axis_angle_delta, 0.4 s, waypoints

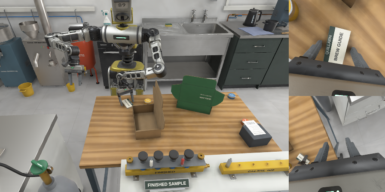R 444 -247 234, 36 0 -93, 1 -100 0, 50. L 335 64 17, 29 22 -93, 61 -79 0, 84. Base. Camera 1372 308 883, -79 -9 -61, -11 99 1

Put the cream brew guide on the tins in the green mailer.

right position: 0.0 0.0 -0.1; rotation: 0.16 -0.01 -0.99 0.5
left position: 0.0 0.0 0.0; rotation: -0.09 -0.12 -0.99 0.7; gripper: 5.4
base: 0.0 0.0 0.0
